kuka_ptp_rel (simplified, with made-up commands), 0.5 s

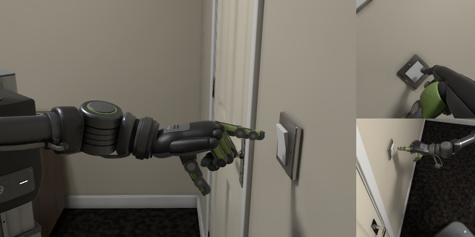R joints 116 25 78 108 35 37 -96, 502 204 1157, 47 44 -77, 56 52 64, 67, tips 16 -2 113, 27 121 98, 6 42 70, -11 38 65, -24 37 61. Torso joints 786. Camera 819 -239 1404, -67 69 -29, 72 70 0

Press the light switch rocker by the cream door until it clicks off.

PTP_REL {A1 0.00, A2 -0.94, A3 -0.09, A4 -1.30, A5 0.29, A6 -0.39, A7 -0.17}
GRIP(67.5)
